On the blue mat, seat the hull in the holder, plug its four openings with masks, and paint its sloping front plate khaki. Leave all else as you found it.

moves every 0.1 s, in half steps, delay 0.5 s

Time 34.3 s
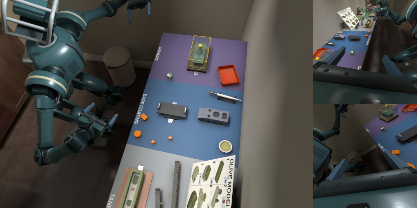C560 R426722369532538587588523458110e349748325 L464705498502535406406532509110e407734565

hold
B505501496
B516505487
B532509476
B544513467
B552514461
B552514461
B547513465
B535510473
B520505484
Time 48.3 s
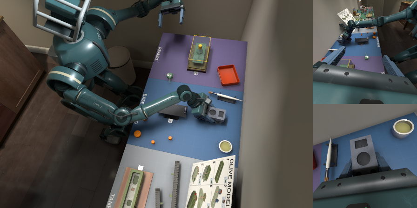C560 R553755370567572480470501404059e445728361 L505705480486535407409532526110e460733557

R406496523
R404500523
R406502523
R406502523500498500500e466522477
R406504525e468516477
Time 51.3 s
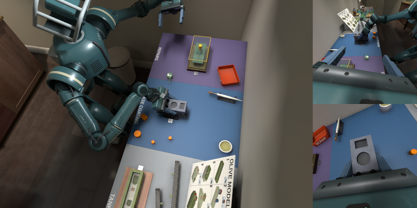C560 R507750381571569490476511404058e419734334 L505705480486535407409532526110e460733557

R500506504490500503500
R500508504492500503500
R500506502494500501500
hold
R500502502
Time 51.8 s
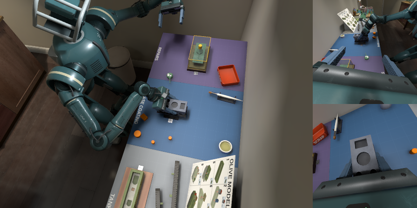C560 R508751381569572489475509404058e421733335 L505705480486535407409532526110e460733557

hold
hold
R500500500500500500500
R500500500500500500497
R500500500500500500496
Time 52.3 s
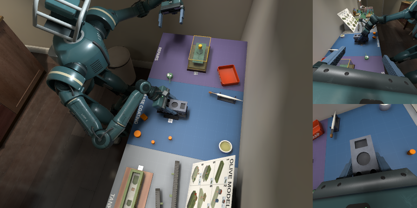C560 R508752382568572484475502403058e423733336 L505705480486535407409532526110e460733557

R500500500500500500508
R500500500500500500511
hold
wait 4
R500486500
R500470502
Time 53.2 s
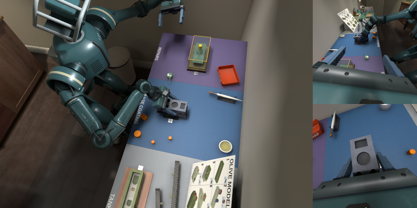C560 R508752382568572484475501403069e423733337 L505705480486535407409532526110e460733557

R498448500502502500500
R497432494500504500500
R494430476500508500500
R490440457500512500500
R486462431498514500500
R484482411498516500462
R481496399498518500500
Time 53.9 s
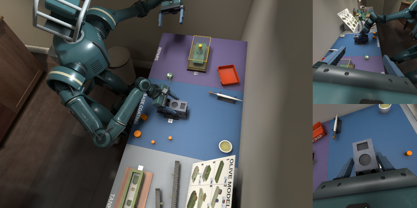C560 R508746382568572484474502403069e424731337 L505705480486535407409532526110e460733557

R479502400500518500500
R482516411498516500500
R485532425498516500500
R491558449498516500500
R495576470500516498500
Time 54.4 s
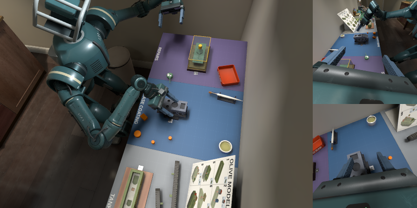C560 R504733365565572474462501407062e418724330 L505705480486535407409532526110e460733557

R497574486500514498500
R497556494498510500500
R500532498
R500510500500502500500
hold
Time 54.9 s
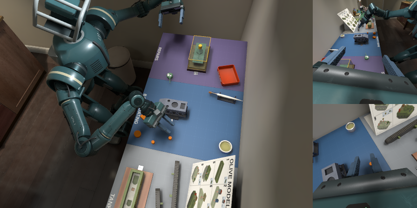C560 R500742345560571464449500414031e407727326 L505705480486535407409532526110e460734557

hold
R500512502
R498526502
R498536500
R498538500
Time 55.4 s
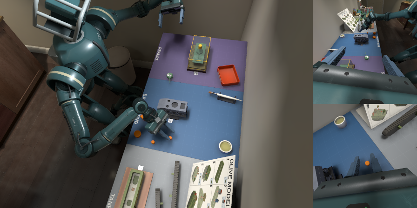C560 R499753344558571460444500417031e406730326 L505705480486535407409532526110e460733557

R498532500e494504499
R500522500
R500510500
R500504500
hold
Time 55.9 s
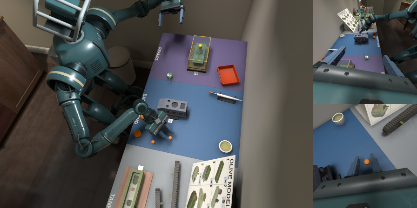C560 R499757344558571460444500417031e405732326 L505705480486535407409532526110e460733557

R500500500500500500482
hold
hold
hold
hold
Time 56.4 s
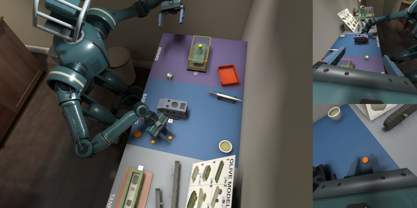C560 R499762344558571460444500417031e404733326 L505705480486535407409532526110e461734557

hold
R500486504500498500497
R499468510500496500500
R496444520500490500500
R493432533500486500500
R491432551500482500500
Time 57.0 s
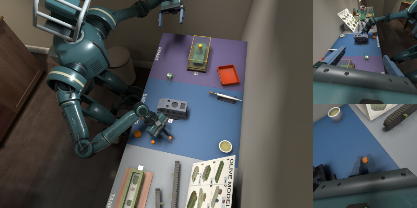C560 R499762344558571460444500417016e404733326 L505705480486535407409532526110e461734557

R488442567500480500500
R485454580500478500500
R484464588500478500500
R484470590500480500500
R484474586500482500500
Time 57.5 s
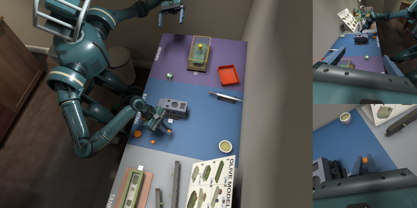C560 R498748352562571466452500412016e407729326 L505705480486535407409532526110e461734557

R486478570500484500500
R490486549500488500500
R494494525
R499498508
hold
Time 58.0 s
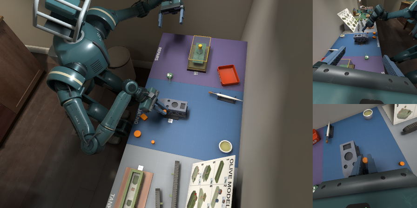C560 R494739373567571478468500405016e414728329 L505705480486535407409532526110e461734557

hold
R508502497500500504500
R516506495503500508500
R524512496503500512500
R524516496503500516500
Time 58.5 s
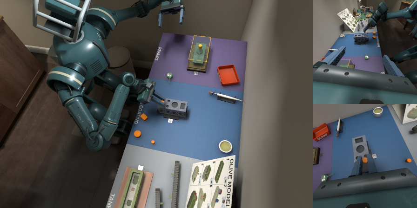C560 R493736382569571482475500403016e420727332 L505705480486535407409532526110e461734557

R518516496503500514500
R508514497503500510500
R502512500
R502510500
R504508500
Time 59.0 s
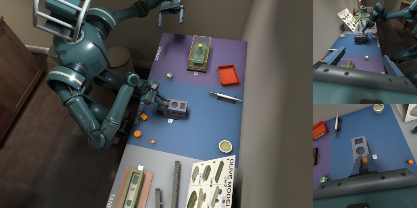C560 R497738380562577484475500403016e423727334 L505705480486535407409532526110e461734557

R506508499
R506508499500500496500
R504506500497500490500
R502506500494500482500
R498506500494500478500
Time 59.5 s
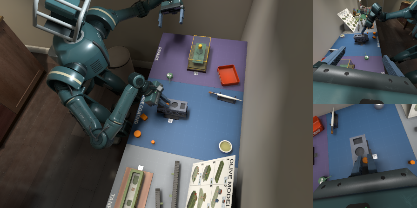C560 R498740380559579485475500403016e423727335 L505705480486535407409532526110e461734557

R498504500497500484500
R498504500
hold
hold
R500508500
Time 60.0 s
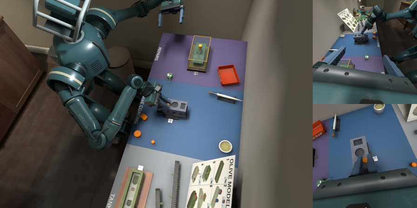C560 R499741380566573482475500403016e422728334 L505705480486535407409532526110e461734557

R500516500
R500522500502500504500
R500524500
R500530500501500506500
hold
R500532500
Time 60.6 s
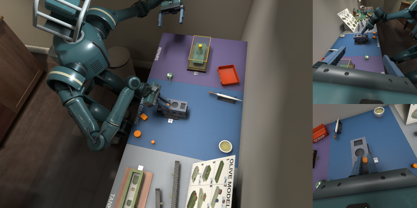C560 R498742380570569482475500403016e419730333 L505705480486535407409532526110e461734557

hold
hold
R502534500503500510500
R502536500503500512500
R502538500
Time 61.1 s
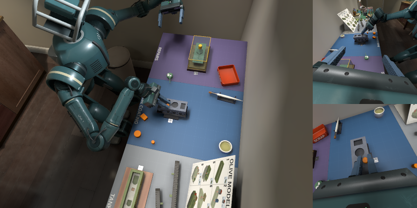C560 R498742380571568481475500403016e419730333 L504705481486534407409532526110e460734557

hold
R502538500
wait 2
R500524500501500506500
R500512500500500502507
R500510500500500500500
hold
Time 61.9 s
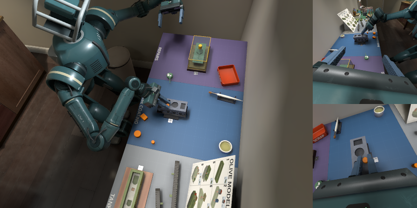C560 R498742380570569482474500403016e419730333 L504705481486535407409532526110e460734557

R500504500
hold
hold
R500488498502502502500
R497470494502506502500
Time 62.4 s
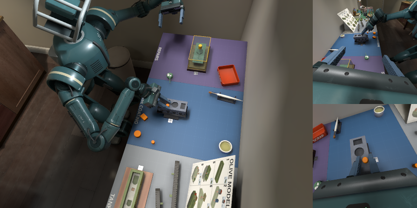C560 R498743380570569481474500403023e419731333 L505705480486535407409532526110e461734557

R490450481500512500500
R483444465500520500500
R473458442500524502500e484462479
R463478423500528502508e458460464
R455492408500528500500e440472459
R453498404500530502500
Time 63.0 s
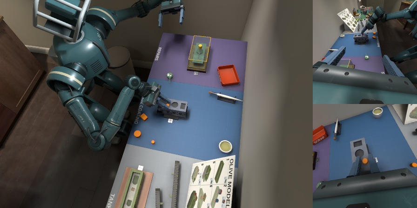C560 R498739379569570480471501404023e420729333 L505705480486535407409532526110e461734557

R455502408500528502500
R458508412500528502500
R463526425500528502500
R473546444500530500500
R483572465500530500500
